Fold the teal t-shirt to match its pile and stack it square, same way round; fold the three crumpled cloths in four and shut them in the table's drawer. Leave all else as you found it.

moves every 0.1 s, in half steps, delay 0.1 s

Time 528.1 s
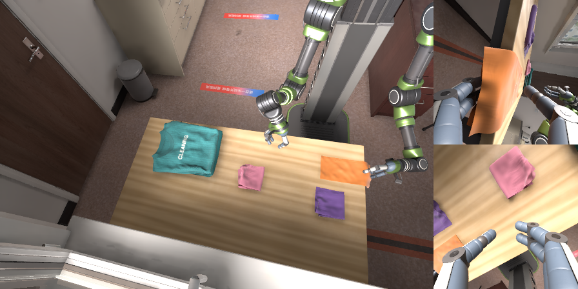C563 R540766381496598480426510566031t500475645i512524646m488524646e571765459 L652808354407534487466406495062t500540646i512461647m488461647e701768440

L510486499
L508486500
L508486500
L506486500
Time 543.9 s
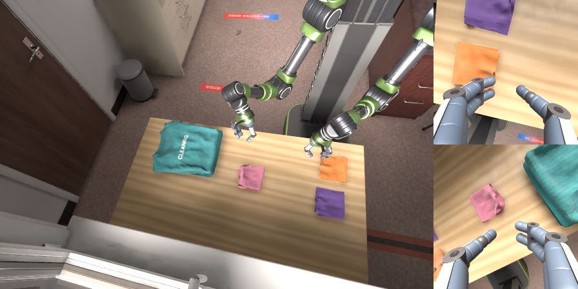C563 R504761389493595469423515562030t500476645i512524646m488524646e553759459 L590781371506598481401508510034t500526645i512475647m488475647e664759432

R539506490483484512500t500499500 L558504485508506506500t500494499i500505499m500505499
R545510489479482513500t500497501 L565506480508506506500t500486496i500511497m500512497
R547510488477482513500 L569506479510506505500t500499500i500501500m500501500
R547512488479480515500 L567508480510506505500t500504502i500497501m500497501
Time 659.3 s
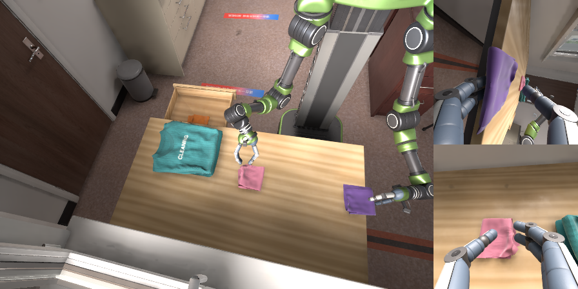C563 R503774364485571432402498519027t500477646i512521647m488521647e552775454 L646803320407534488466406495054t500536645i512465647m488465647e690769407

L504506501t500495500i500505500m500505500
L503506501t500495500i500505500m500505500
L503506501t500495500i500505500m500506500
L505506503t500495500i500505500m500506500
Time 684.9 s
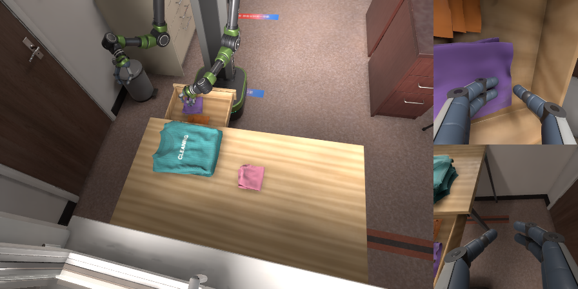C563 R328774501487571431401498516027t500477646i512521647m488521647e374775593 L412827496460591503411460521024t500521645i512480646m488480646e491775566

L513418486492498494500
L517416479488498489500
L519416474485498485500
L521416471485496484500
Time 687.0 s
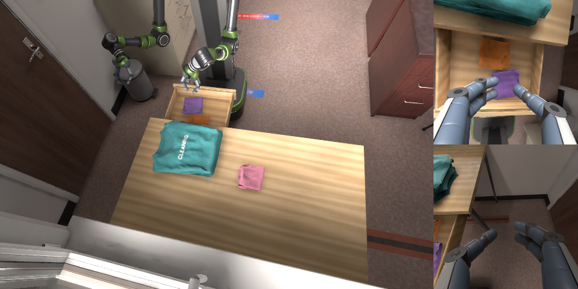C563 R328774501487571431401498516027t500477646i512521647m488521647e374775593 L431776480481596480404486522024t500521645i512480646m488480646e489770555

B505509500
B508515500
B511521500
B513526500
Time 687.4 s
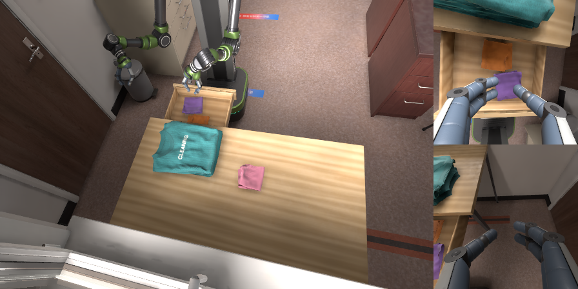C563 R332774498488571431401498516027t500477646i512521647m488521647e377775591 L435776477481596480404486522024t500521645i512480646m488480646e492770552

B515531499
B518535499
B520539499
B522543500
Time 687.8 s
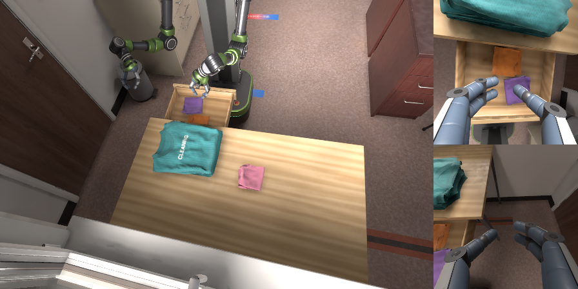C563 R343774489487571431401498516027t500477646i512521647m488521647e388775583 L446776468481596480404486523024t500521645i512480646m488480646e502770544

B524548500
B527552500
B528556499
B530559499
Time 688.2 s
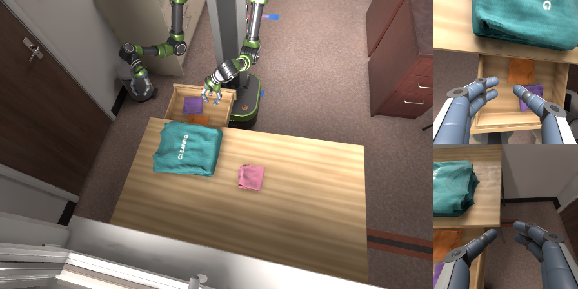C563 R361774476487571431401498516027t500477646i512521647m488521647e405775569 L464776454481596480404486523024t500521645i512480646m488480646e519770531

B531561499
B533563500
B533566500
B534568499
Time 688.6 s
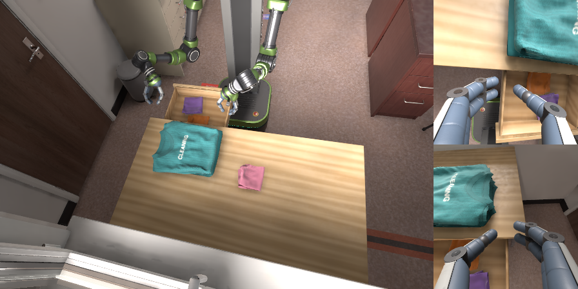C563 R383774458487571431401498516027t500477646i512521647m488521647e426775552 L486776437481596480404486523024t500521645i512480646m488480646e540770514

B535569499
B536569499
B536570500
B536570499
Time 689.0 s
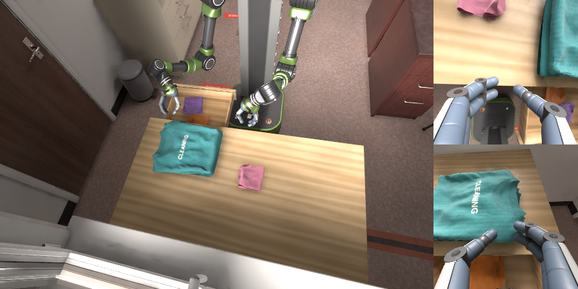C563 R408774439487571431401498517027t500477646i512521647m488521647e451775533 L510776417481596480404485523024t500521645i512480646m488480646e565770494

B536570499
B535570499
B534569500
B534567500
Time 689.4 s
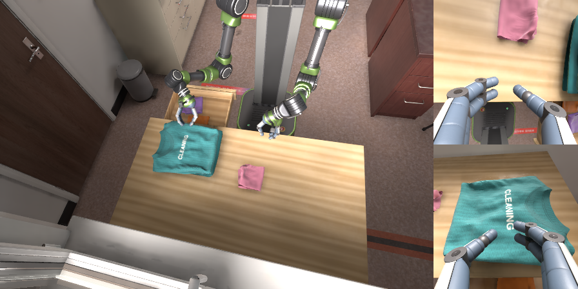C563 R432774419487572431401498517027t500477646i512521647m488521647e476775513 L535776397481596480404486523024t500521645i512480646m488480646e590770474

B533565499
B532562499
B530560499
B529557500
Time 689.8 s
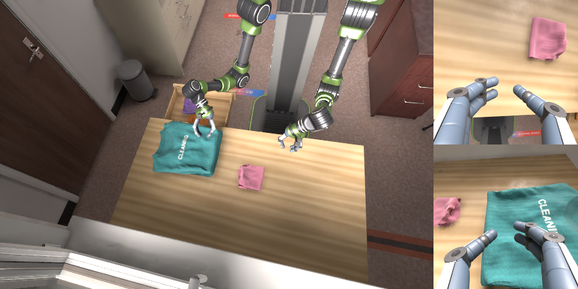C563 R455774401487572431401498517027t500477646i512521647m488521647e500775495 L558776379481596480404485523024t500521645i512480646m488480646e614770455

B527554499
B526550500
B524546499
B521542500
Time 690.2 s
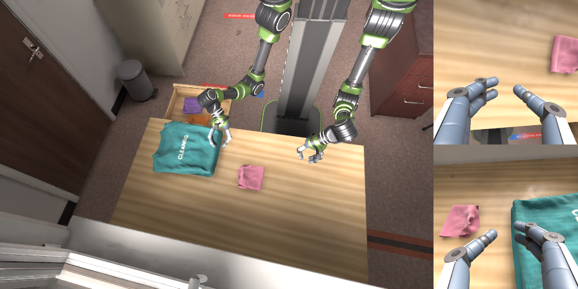C563 R475774386487571431402498517027t500477646i512521647m488521647e519775479 L577776363480596480404485523024t500521645i512480646m488480646e633770440

B519537499
B517533500
B514528500
B511523500
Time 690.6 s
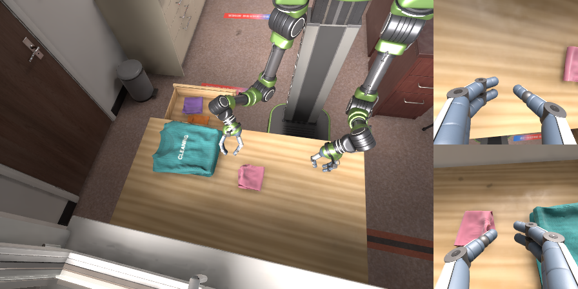C563 R487774376486571431402498517027t500477646i512521647m488521647e533775468 L590776353480596480404485524024t500521645i512480646m488480646e647770428

B509518500
B507513500
B504507500
hold
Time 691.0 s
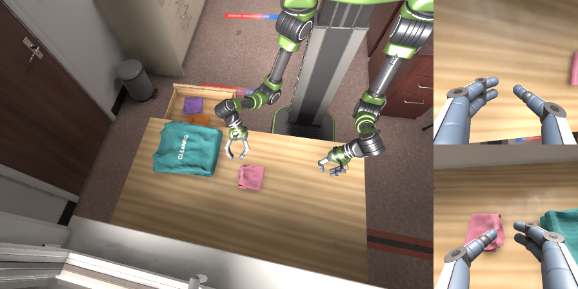C563 R493774371486571431402498517027t500477646i512521647m488521647e540775463 L596776348480596480404485524024t500521645i512480646m488480646e654770423

hold
hold
hold
hold
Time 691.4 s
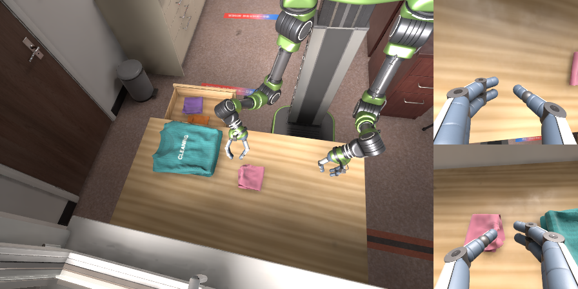C563 R493774371487571431402498517027t500477646i512521647m488521647e541775462 L596776348481596480404486524024t500521645i512480646m488480646e654770422

R509502495505500496500 L512500498
R516508491510502493500 L524500497499498502500
R526516482517502487500 L539502497499498504500
R534522475521504481500 L550504493500496508500
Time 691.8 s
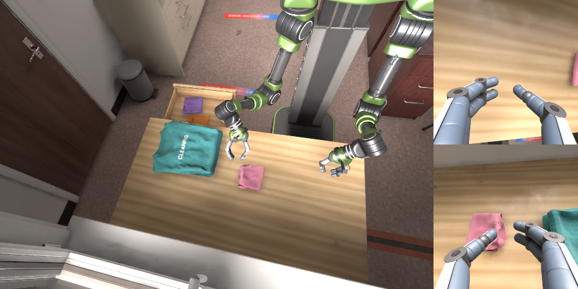C563 R494775370488574434402500518027t500477646i512521647m488521647e540774461 L598776348480596479404485523024t500521645i512480646m488480646e655771422

R539524469525504478500 L560506490500496508500
R541526469527504477500 L562506490498496509500
R541528469529504477500 L564504489498496509500
R541528469529504477500 L562504492498496509500
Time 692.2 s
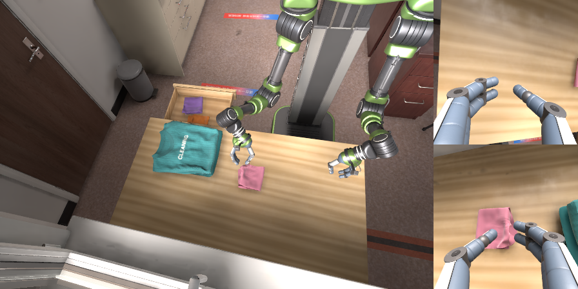C563 R501780365496584445403509521027t500477646i512521647m488521647e539773457 L607777346476595479404481521024t500521645i512480646m488480646e659772424

R539528471527504477500 L562506492498494509500
R539526471527504477500 L562506492498494507500
R538528472527504477500 L564504491498494509500
R534528473525504478500 L566506491500496508500
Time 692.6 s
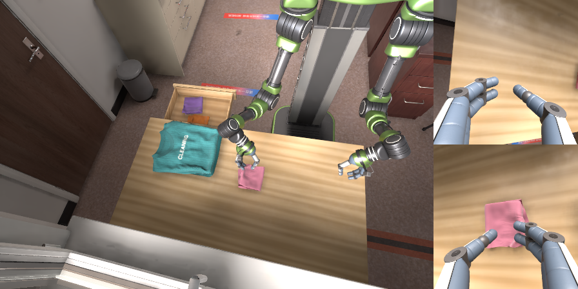C563 R507785360507591459405518525027t500477646i512521647m488521647e537770450 L617778344472593477405476519024t500521645i512480646m488480646e664773427

R532532474523504480500 L570506489501496510500
R529534477521504481500 L576508488502496512500
R527534477520504483500 L580508488502494514500
R523534480520504484500 L582508488502494514500
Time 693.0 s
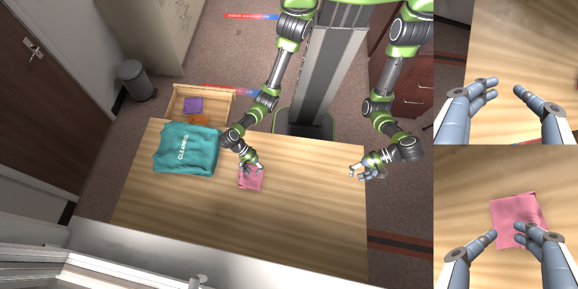C563 R512791356517594472408526530027t500477646i512521647m488521647e536767444 L628780342467591477406470516024t500521645i512480646m488480646e668774428

R523534480520502484500 L580508488502494514500
R522534483520502484500 L578508489502494514500
R519530486516502485500 L569506492502494512500
R516522489514502490500 L555504494501496510500
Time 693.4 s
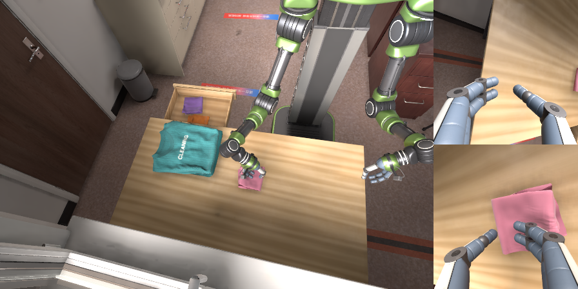C563 R516797353526595483411531535027t500477646i512521647m488521647e534764440 L641781340460589477408462512024t500521645i512480646m488480646e673774429

R508512493507502494500 L532502497
R505504496 L515500500
hold
L501498502
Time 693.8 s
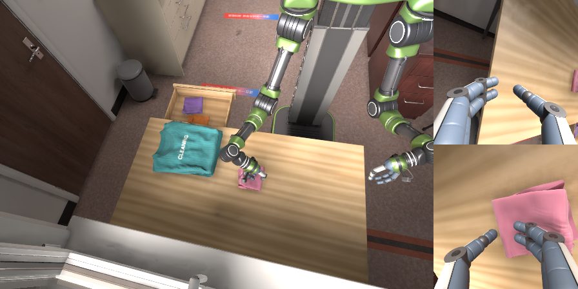C563 R518799351530595487413532537027t500477646i512521647m488521647e533763437 L647781339457587477410458511024t500521645i512480646m488480646e675774429

R501498504500500500500
hold
R501504502
R499512502
R499518502
R499520504
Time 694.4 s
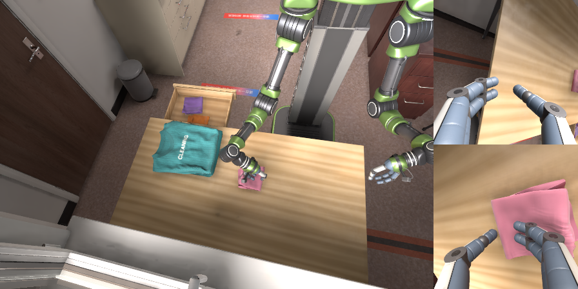C563 R518800352530595487413532537027t500477646i512521647m488521647e533763437 L647781339457587477410459511024t500521645i512480646m488480646e675774429

R499516502
R499510502500500500500
hold
R501500502
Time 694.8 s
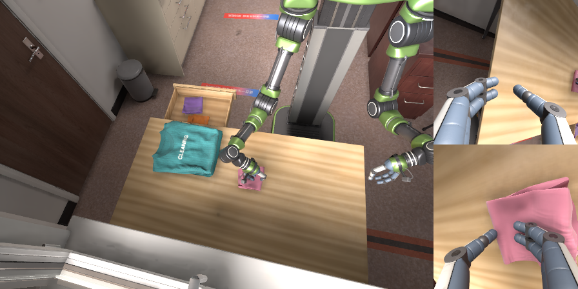C563 R518803352530595487413532537027t500477646i512521647m488521647e533763437 L647781339457587477410459511024t500521645i512480646m488480646e675774429

hold
Rm500501500
Ri500501500
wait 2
R501500502
R501502502
Ri500501500
Rm500502500
hold
Ri500502500
Rm500502501
hold
Rm500503501
Ri500502501
R506500500m500503501 L502498501
R515500500 L504500501
R529500498i500502501 L511500501501500502500
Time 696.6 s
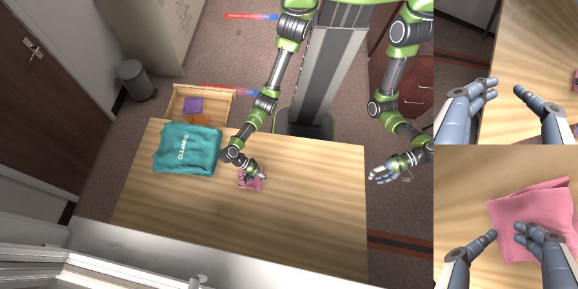C563 R518803352530595487413532537027t500477646i512521646m488521646e533763437 L647781339457587477410459511024t500521645i512480646m488480646e675774429

R543500496499498498500 L515502500
R553500495m500502501 L518502499501498504500
R559500495 L520502498501498504500
R561502496500498500500 L520502498501498504500
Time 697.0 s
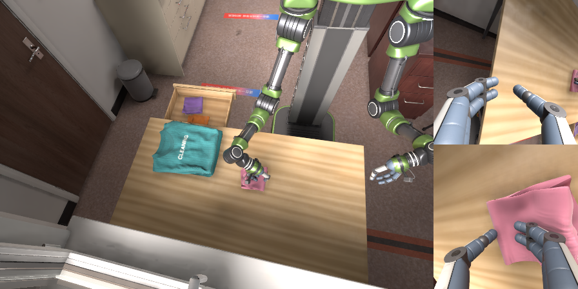C563 R523803351530595487413533537028t500477646i512522647m488522647e536764438 L649782339456587477410458511024t500521645i512480646m488480646e676774429

R561502496500498500500m500501501 L520502498501500504500
R561502494 L520502498
R561502494499498498500i500500501 L520502498501500504500
R561500494499498498500m500501501 L520502498
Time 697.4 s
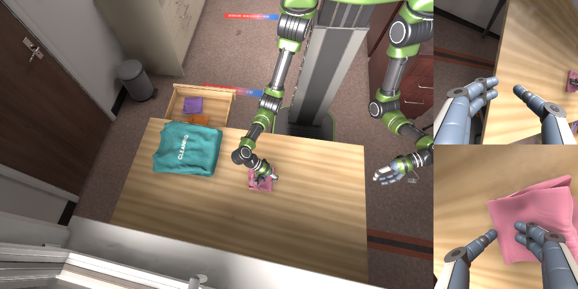C563 R533803350530595488412532536028t500477646i512522647m488522647e541766439 L652782338454586477411456510024t500521645i512480646m488480646e677774428

R561500494499496498500 L518502499501498504500
R561502494 L520502498
R560502497i500500499 L521502500501498504500
R560502497m500501500 L521502500
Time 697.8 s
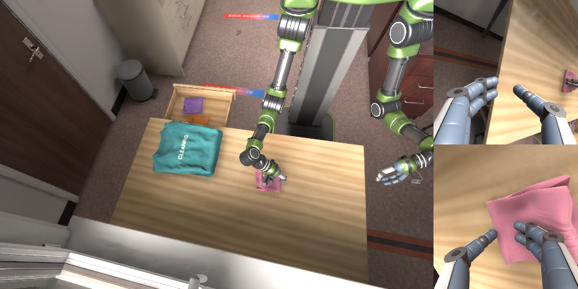C563 R542803349530595488412533535028t500477646i512522647m488522647e544768440 L655783338453585478412454509024t500521645i512480646m488480646e678774428

R560502497500498500500m500501500 L519502501501500504500
R559500495m500501500 L518502499
R561500494m500501500 L518502499501500504500
R561500494499498498500 L518502499
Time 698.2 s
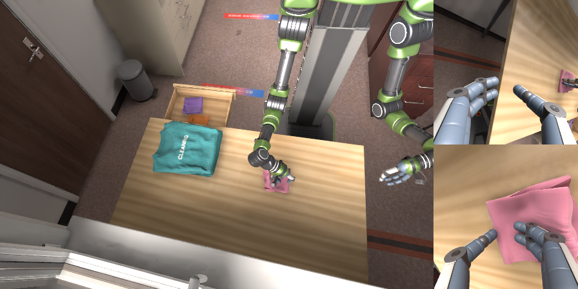C563 R552803348530595489412532534027t500477646i512522646m488522647e548769440 L659783338451585478413452509024t500521645i512480646m488480646e680773427

R559500495 L518502499499498504500
R559500495499498498500 L520502498
R559500495499498498500 L520502498501498504500
R559498495 L520502498
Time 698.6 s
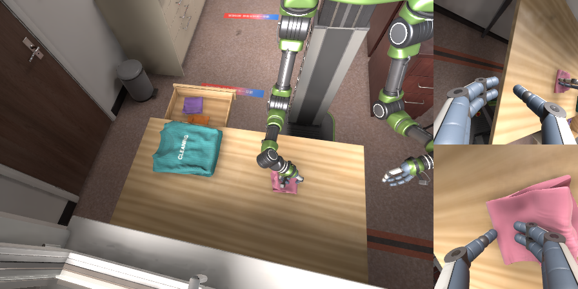C563 R562803346531595489411532533027t500477646i512522646m488522647e552769441 L662784337450583478414450508024t500521645i512480646m488480646e681773427

R557498493498498501500i500500501 L518502499501500504500
R557500495498498501500 L518502499
R557500495 L519502501501500504500
R557500495499498498500 L519500501
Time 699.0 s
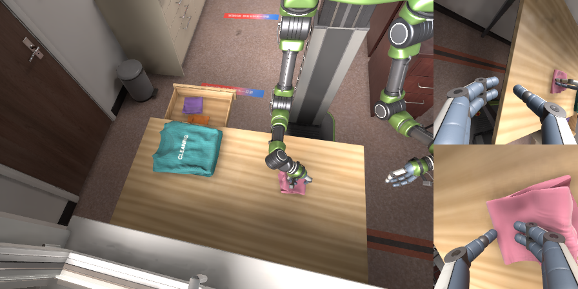C563 R571803345531595489411532532027t500477646i512522647m488522647e555770441 L665785336448583478415448507024t500521645i512480646m488480646e682773426

R559500495499496498500 L519502501501498504500
R559500495 L520502498
R559500495 L520502498499498504500
R557498493500498500500m500500501 L520502496
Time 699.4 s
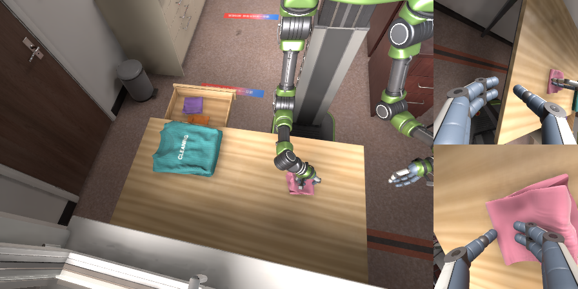C563 R581803344531594490410533530027t500477646i512521647m488522647e558770440 L668785336447582478416447506024t500521645i512480646m488480646e684772425

R557498493 L520502498501500504500
R557498493i500501500 L520502496501500504500
R557500495499498498500 L520502498
R557500495m500500499 L520504498499498504500
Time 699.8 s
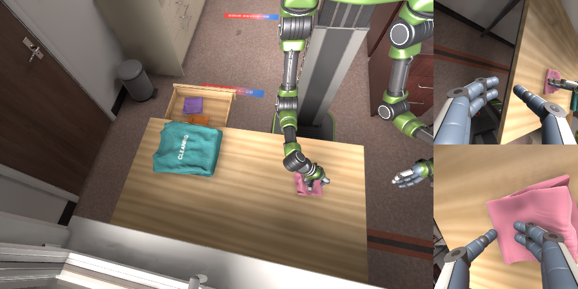C563 R591803343531595490410532530027t500477646i512521647m488522647e561769439 L672786335445581478417445506024t500521645i512480646m488480646e685771424

R557500495499496498500 L518502499
R557500495 L520502498501498504500
R557498493i500500499 L520502498501500504500
R557498493500498500500 L520502498501500504500
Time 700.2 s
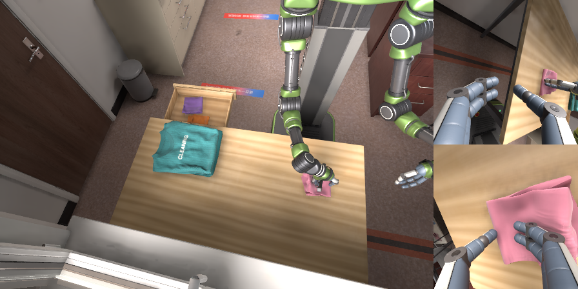C563 R600803342532594491410533528027t500477646i512522647m488521646e564768437 L675786335443579478418443505024t500521645i512480646m488480646e687771423

R557498493 L518502497499500504500
R557498493 L518502497499498504500
R555498496498498499500i500500501 L520502498
R555498496 L520502498501498504500
